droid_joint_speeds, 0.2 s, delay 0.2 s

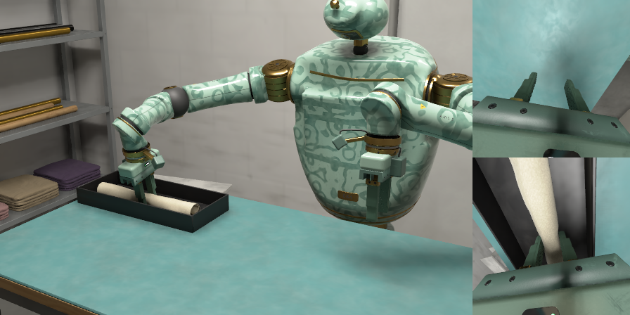R joints 82 59 -69 84 130 -129 -20, 513 -410 28, -20 0 -98, 98 0 -20, 30. L joints 96 42 -69 103 132 -133 18, 533 208 133, 8 2 -100, -100 0 -8, 55. Torso joints 224. Camera 1604 558 604, -80 -51 -31, -53 85 -2

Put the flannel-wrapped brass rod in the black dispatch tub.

[0.00, 0.00, 0.00, 0.00, 0.00, 0.00, 0.00, 0.58, 0.00, 0.00, 0.00, 0.00, 0.00, 0.00, 0.00, 0.50, 0.000]
